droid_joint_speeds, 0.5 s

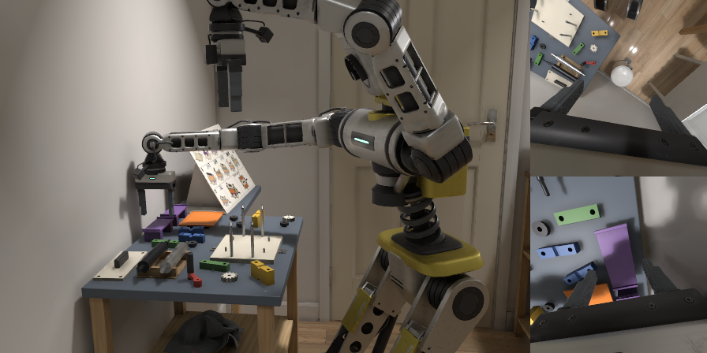R joints 79 43 -72 40 -103 90 -70, 562 -455 79, 0 0 -100, 91 -41 0, 76. L joints 148 9 -128 63 -31 100 -140, 439 80 433, 0 0 -100, 0 100 0, 110. Torso joints 374. Base. Camera 653 1114 511, -26 -94 -21, -96 27 -2

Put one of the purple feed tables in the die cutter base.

[-0.09, -0.04, 0.00, -0.08, 0.01, -0.11, -0.02, 0.31, 0.00, 0.00, 0.00, 0.00, 0.00, 0.00, 0.00, 0.00, 0.000, 0.000, 0.000, 0.000]
